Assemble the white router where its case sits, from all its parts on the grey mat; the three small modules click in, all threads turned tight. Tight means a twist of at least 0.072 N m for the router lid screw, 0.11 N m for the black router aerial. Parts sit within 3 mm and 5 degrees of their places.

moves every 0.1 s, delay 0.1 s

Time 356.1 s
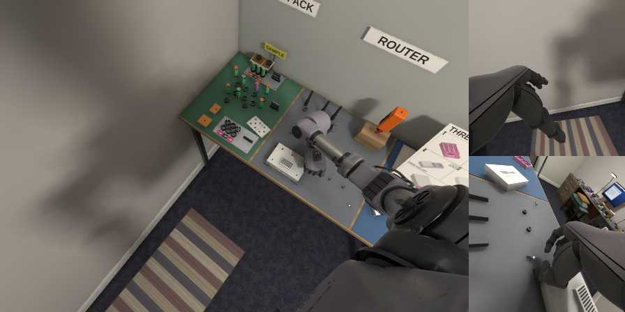C569 R581722323499600500522500402007t516531608i522562610m505543574r489540566l473538560e597640278 L440674194501596530592511463096t515512623i526395624m505394625r484394622l460398603e518612114

R504504502499503500500
R508507504498507501500t499500501
R510510504498508502500
R508511503499507502500
R504512501
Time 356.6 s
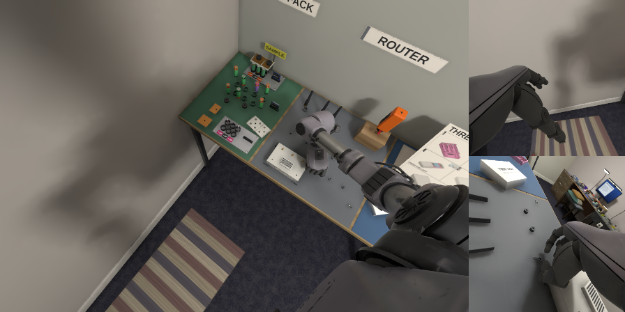C569 R584725324498600498514498401007t515531609i522562610m505543574r489540566l473538560e597640281 L440674194501596530592511463096t515512623i526395624m505394625r484394622l460398603e518612114

R501510500t501500500
R499506500
R500502500500500500500
hold
Rt500501500i500498500
Rt500504500i500495500
hold
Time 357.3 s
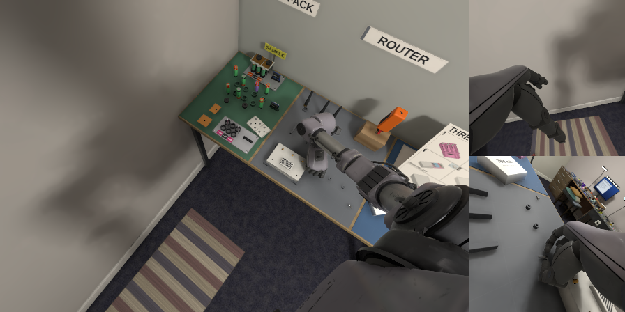C569 R585728324497600498511498401006t516531608i522562610m505543574r489540566l473538560e594640282 L440674194501596530592511463096t515512623i526395624m505394625r484394622l460398603e518612114

Rt500504500i500495500
Rt500503500i500495500
Rt500503500i500495500
Rt500499499i500499499
Rt500500499i500499499m500500498r500500499l500500499
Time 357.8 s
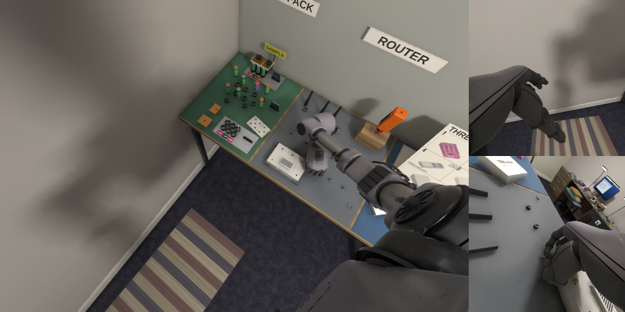C569 R585728324497600498511498401000t516535609i522555610m505543574r489540566l473538560e594640282 L440674194501596530592511463096t515512623i526395624m505394625r484394622l460398603e518612114

Rm500500497r500500498l500500498
Rt500502499i500498499r500500497l500500498
Rt500502500m500500498l500500498
hold
hold
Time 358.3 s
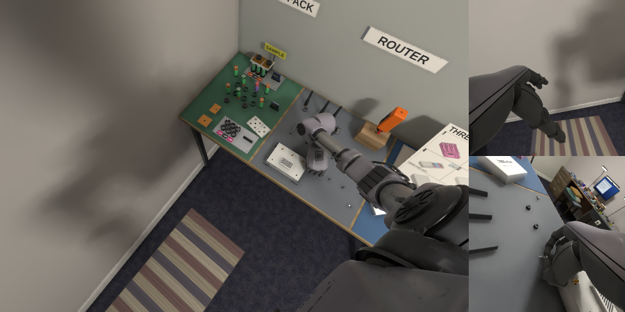C569 R585728324497600498511498401000t516535608i522554609m505543571r489540563l473538557e594640282 L440674194501596530592511463096t515512623i526395624m505394625r484394622l460398603e518612114

R500499500
R500498500
R500495500
R500492500
R500488500
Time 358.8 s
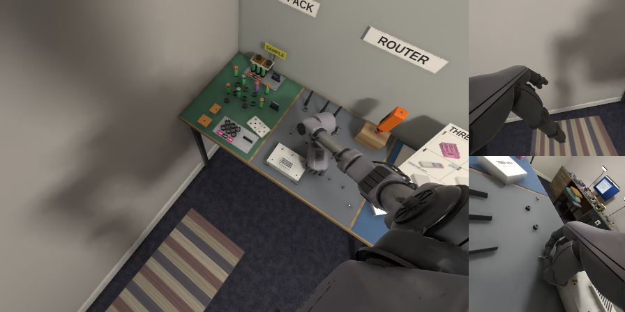C569 R585727324497600498511498401000t516535608i522554609m505543571r489540563l473538557e595640282 L440674194501596530592511463096t515512623i526395624m505394625r484394622l460398603e518612114

R500487501
R500488501
R500492500
R499496499
hold
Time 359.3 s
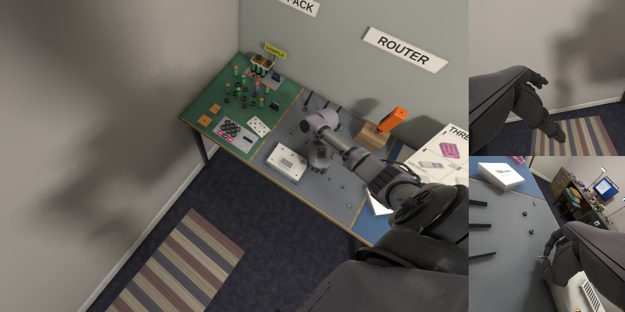C569 R585722324497600498511499401000t515535608i522554609m505543571r489540563l473538557e600638282 L440674194501596530592510463096t515512623i526395624m505394625r484394622l460398603e518612114

hold
hold
R500495501499504500500
R500490501498509500500
R498487502498513499500
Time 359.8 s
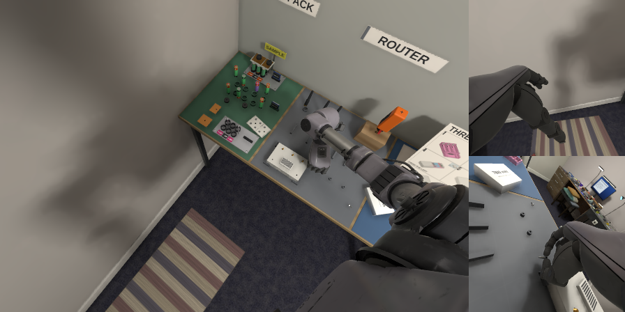C567 R581718329497600497506497400000t515535608i522554609m505543571r489540563l473538557e598635286 L436671199501596530592511463096t515512623i526395624m505394625r484394622l460398603e513610119

R494489502498516499500
R490491502499518499500
R490493503499518499500
R488495503500518499500
R487496504501518499500
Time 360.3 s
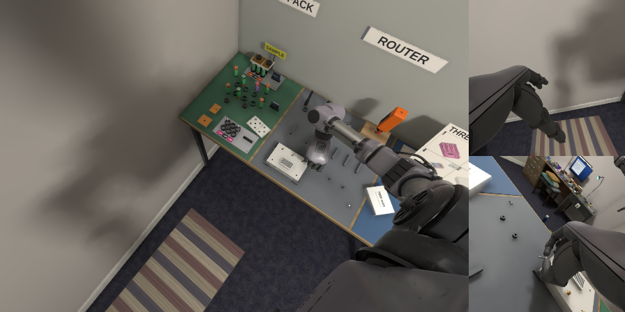C569 R581715325498600496478495402000t515535608i522554609m505543571r489540563l473538557e606632285 L440674194501596530592510463096t515512623i526395624m505394625r484394622l460398603e518612114

R487497503501518499500
R487498503502518499500
R487498503503518499500
R487498503504517500500
R487499503504517500500
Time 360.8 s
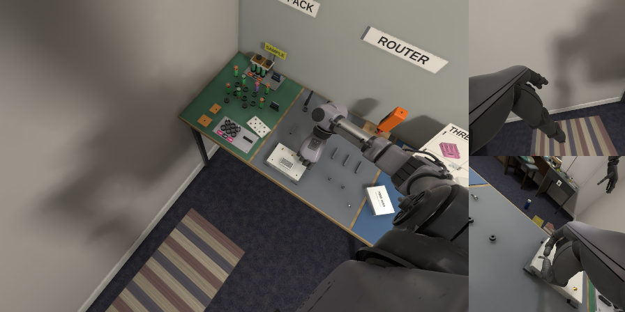C569 R574714327500600500449500414000t515535608i522554609m505543571r489540563l473538557e611629285 L440674194501596530592510463096t515512623i526395624m505394625r484394622l460398603e518612114

R487499503505517500500
R487500503506517499500
R487500502507517499500
R486500502507516499500
R486500502508516500500
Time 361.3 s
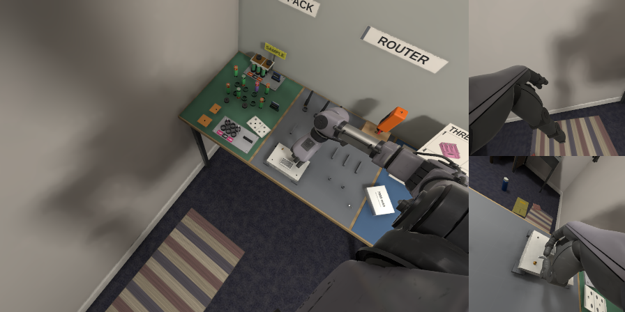C569 R567714329503600509425509434000t515535608i522554609m505543571r489540563l473538557e616626282 L440674194501596530592511463096t515512623i526395624m505394625r484394622l460398603e518612114

R486500503508516500500
R487500502509516500500
R486500502509516500500
R486501502510516500500
R486501503510516500500
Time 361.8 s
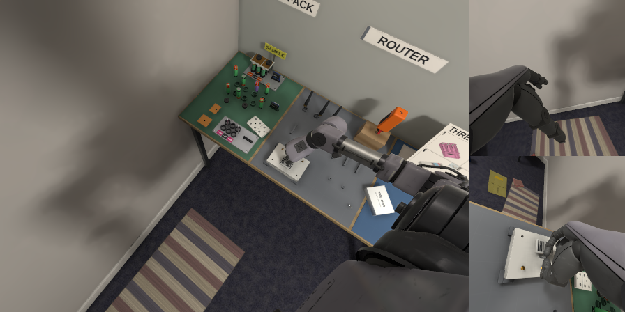C569 R560713331508597522410517460000t515535608i522554609m505543571r489540563l473538557e620627275 L440674193501596530592510463096t515512623i526395624m505394625r484394622l460398603e518612114

R486500502510515500500
R486500502511515500500
R486501502511516500500
R486501502511516500500
R486500502512516500500
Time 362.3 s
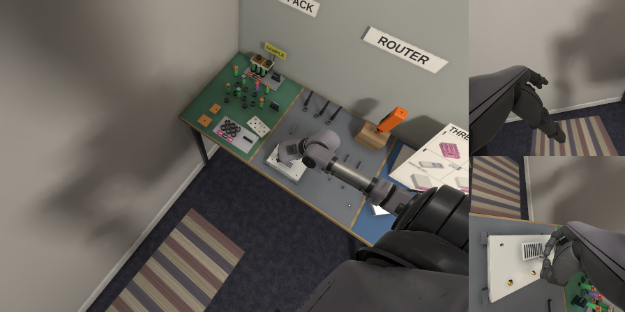C569 R554713333516592536403521490000t515535608i522554609m505543571r489540563l473538557e615634261 L440674194501596530593511463096t515512623i526395624m505394625r484394622l460398603e518612114

R486500503512515500500
R486501502511515500500
R486501503511515500500
R486501503512515500500
R486501503512516500500
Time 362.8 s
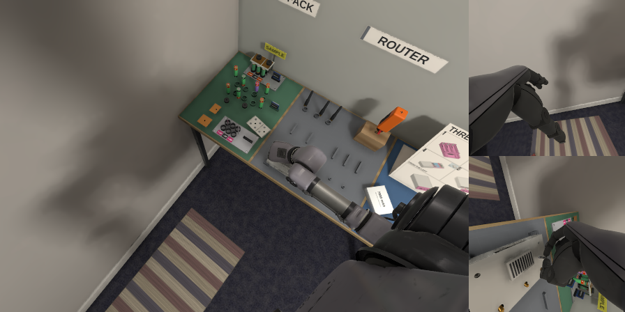C569 R547713335527584547404519521000t515535608i522554609m505543571r489540563l473538557e601644246 L440674194501596530592511464096t515512623i526395624m505394625r484394622l460398603e518612114

R485501502512516501500
R485501503511516501500
R486501504511515500500
R486500504511516500500
R485500503511516501500
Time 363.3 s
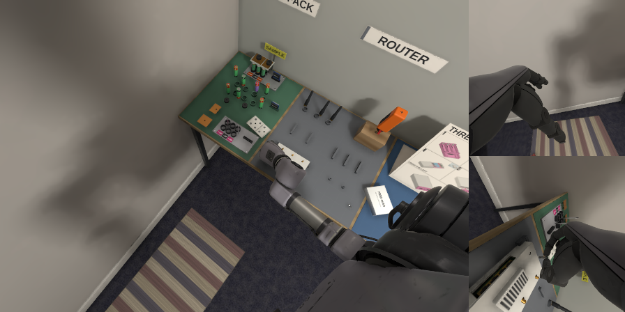C569 R540713336541575553414512550000t515535608i521554609m505543571r489540563l473538557e585649237 L440674194501596530593511464096t515512623i526395624m505394625r484394622l460398603e518612114

R485500503510516501500
R486500504510516501500
R491499502509517501500
R498499499509517501500
R505499497508517501500
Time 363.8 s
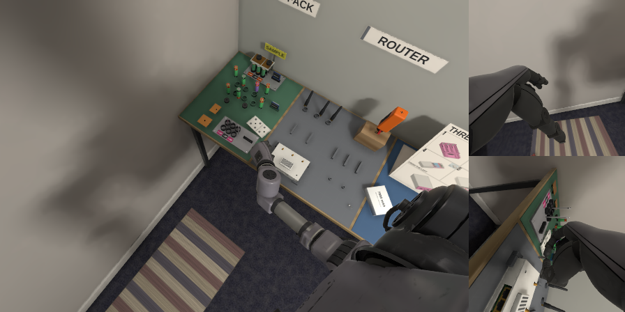C569 R534713337555567550433500574000t515535608i522554609m505543571r489540563l473538557e572651237 L440674194501596530592511464096t515512623i526395624m505394625r484394622l460398603e518612114

R510499497508517502500
R512500497507517502500
R512501496506517501500
R511501497505516501500
R509501497505514501500
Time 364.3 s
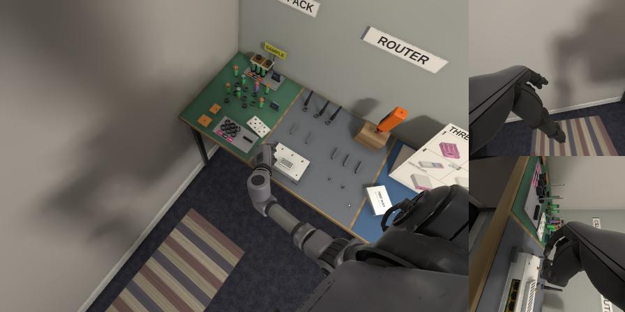C569 R540713335567563540458488590000t515535608i521554609m505543571r489540563l473538557e567652238 L440674194501596530592511463096t515512623i526395624m505394625r484394622l460398603e518612114

R507502498503509500500
hold
R500500500
hold
R500500500500501500500
R502504500500502500500
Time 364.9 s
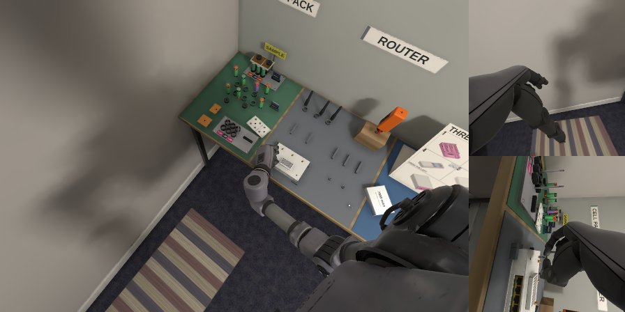C569 R542713334571561535468484593000t515535608i521554609m505543571r489540563l473538557e565652240 L440674194501596530592511463096t515512623i526395624m505394625r484394622l460398603e518612114

R503507499500503501500
R503506499
R501502499500501500500
R500500500
hold
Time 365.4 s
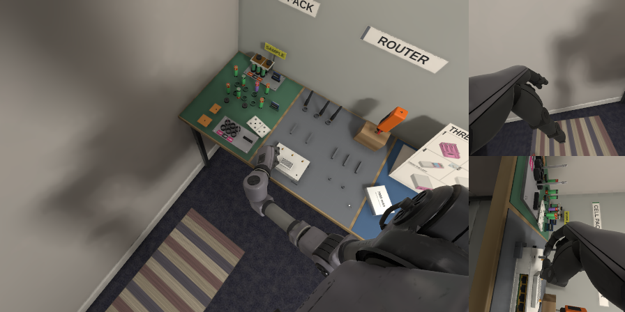C569 R543715334572562532471484594000t515535608i521554609m505543571r489540563l473538557e564652241 L440674194501596530592511463096t515512623i526395624m505394625r484394622l460398603e518612114

hold
R500502500
R500503500
hold
R500501500
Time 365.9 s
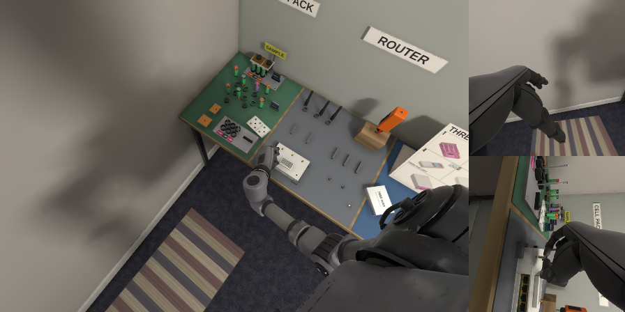C569 R543716334572562532471484594000t515535608i521554609m505543571r489540563l473538557e564653241 L440674194501596530592511463096t515512623i526395624m505394625r484394622l460398603e518612114

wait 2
R499501500
R499502499
hold
R500501499
R500501500
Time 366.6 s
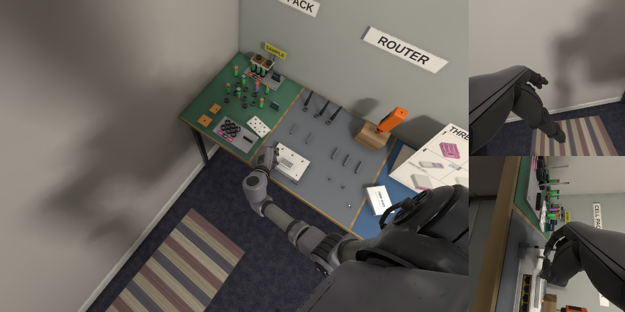C569 R543717334572562532471484594000t515535608i521554609m505543571r489540563l473538557e563653241 L440674194501596530592511463096t515512623i526395624m505394625r484394622l460398603e518612114

R499502500
hold
R499501499
R499500498
R498500497
